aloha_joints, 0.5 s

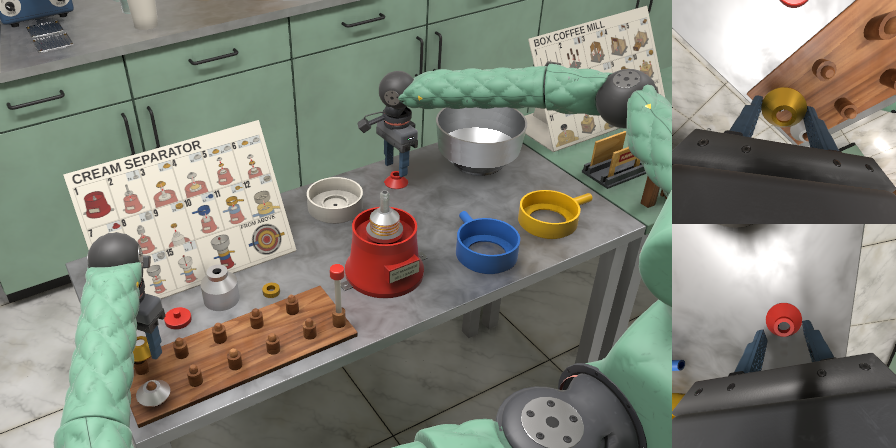R joints 103 21 -112 64 -71 80 -53, 992 -108 50, 0 0 -100, 100 5 0, 50. L joints 95 80 -90 100 -89 94 -30, 692 630 71, 1 0 -100, -78 -63 0, 58. Torso joints 462. Base. Camera -320 736 1046, 71 -36 -60, -48 -88 -3
[1.658, 1.391, -1.564, 1.751, -1.545, 1.644, -0.531, 0.53, 1.804, 0.358, -1.953, 1.119, -1.244, 1.395, -0.927, 0.46, 0.462, 0.000, 0.000, 0.000]

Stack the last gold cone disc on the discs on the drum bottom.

[1.730, 1.299, -1.517, 1.840, -1.481, 1.748, -0.342, 0.44, 1.805, 0.357, -1.953, 1.118, -1.244, 1.395, -0.927, 0.46, 0.462, 0.000, 0.000, 0.000]
